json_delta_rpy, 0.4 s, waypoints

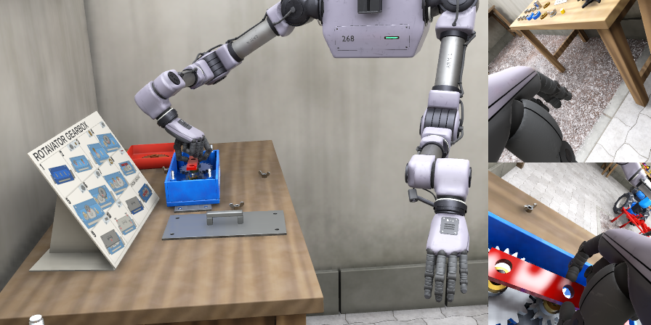R 342 -457 907, 0 0 -100, -23 97 0, 12, tips 15 27 108, 22 64 110, 5 45 63, -12 43 56, -28 40 51. L 595 243 780, 0 0 -100, -100 0 0, 96, tips 15 12 123, 26 -105 124, 5 -106 125, -16 -106 122, -40 -102 103. Base. Camera 1688 321 1369, -87 -40 -29, -40 91 -5

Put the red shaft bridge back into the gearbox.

{"right": {"position": {"x": 0.7, "y": 0.2, "z": -5.8}, "rotation": {"roll": 0.0, "pitch": -0.1, "yaw": 0.1}, "grip": 0.00, "thumb": {"thumb_x": 2.6, "thumb_y": 15.3, "thumb_z": -6.2}, "index": {"index_x": -1.0, "index_y": -15.8, "index_z": -9.0}, "ring": {"ring_x": 0.2, "ring_y": 0.1, "ring_z": 0.0}, "little": {"little_x": 0.2, "little_y": 0.1, "little_z": -0.1}}, "left": {"position": {"x": 0.4, "y": -0.4, "z": 0.0}}, "base": {"forward": 0.0, "left": 0.2, "turn_left": 0.0}}
